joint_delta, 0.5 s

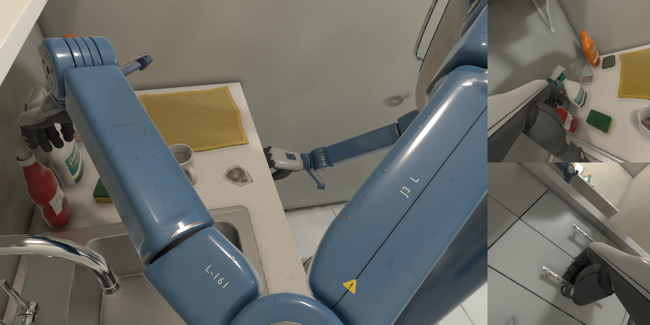R joints -3 6 -26 59 -27 41 25, 555 44 38, 57 56 -60, 43 42 80, 6, tips 22 56 176, 30 83 178, 6 84 178, -18 85 173, -39 80 155. L joints 11 65 -4 111 56 -71 22, 672 535 502, 0 0 -100, -100 0 0, 136, tips 21 15 175, 30 -148 177, 6 -149 178, -18 -150 173, -40 -147 146. Torso joints 563. Camera 138 781 989, 37 -59 -71, -83 -56 3

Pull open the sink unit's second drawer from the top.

R449540510552510515503494t503525490i499484494m501491496r500497499l500500500 L499501501506499499504500
